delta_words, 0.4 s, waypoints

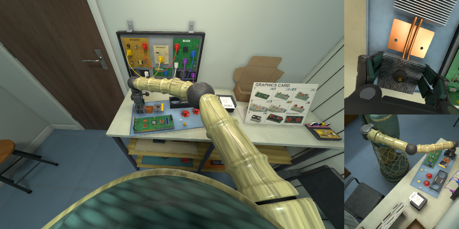R -253 655 669, 0 100 -1, 3 -1 -100, 89. Camera 679, 0 74 67, 100 0 0

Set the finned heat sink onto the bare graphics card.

R up 9 close 6
